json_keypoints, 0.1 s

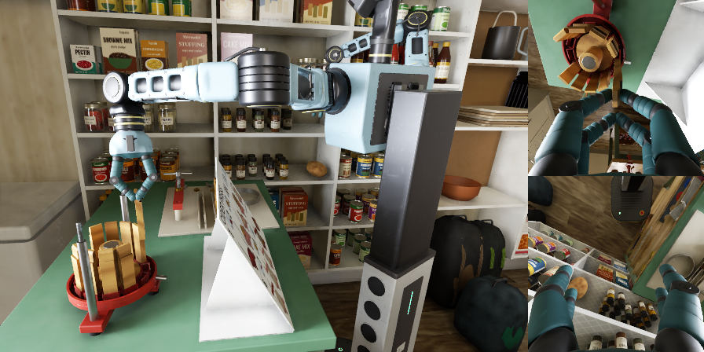R 375 -166 358, 0 0 -100, 0 100 0, 112, tips 19 -66 131, 19 66 131, -19 66 131, -19 -66 131. L 146 668 252, -23 7 -97, -28 -96 0, 3, tips 19 10 130, 19 -10 131, -19 -5 129, -19 6 129. Base. Camera -519 825 507, 76 -57 -31, -59 -81 3
{"right": {"points": [375.6, -166.0, 478.3, 375.4, -231.9, 358.3, 375.4, -100.2, 358.3], "thumb": [18.6, -65.9, 131.2], "index": [18.6, 65.7, 131.2], "middle": [-18.6, 65.7, 131.2], "ring": [-18.6, -65.7, 131.2]}, "left": {"points": [174.4, 660.2, 368.0, 143.1, 657.0, 251.6, 149.6, 679.4, 251.6], "thumb": [18.6, 10.0, 130.2], "index": [18.6, -9.6, 130.5], "middle": [-18.6, -5.2, 128.6], "ring": [-18.6, 5.8, 128.7]}, "base": [0.0, 0.0, 0.000]}

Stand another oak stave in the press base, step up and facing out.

{"right": {"points": [376.0, -166.0, 478.1, 375.8, -231.8, 358.1, 375.7, -100.1, 358.2]}, "left": {"points": [174.7, 660.0, 316.6, 144.2, 658.5, 200.2, 149.7, 677.7, 200.2], "thumb": [18.6, -1.1, 125.2], "index": [18.6, 8.5, 121.5], "middle": [-18.6, 7.8, 121.6], "ring": [-18.6, -6.4, 122.5]}}
